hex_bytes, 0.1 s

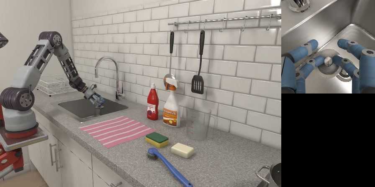R -309 471 1575, 74 67 1, 0 1 -100, 36, tips 18 -26 147, 18 26 147, -18 16 144, -18 -16 144. Camera 634, 0 24 97, 100 -1 0

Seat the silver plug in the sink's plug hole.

7398BA8887DE81280DB64800800800800800800800800800800800800
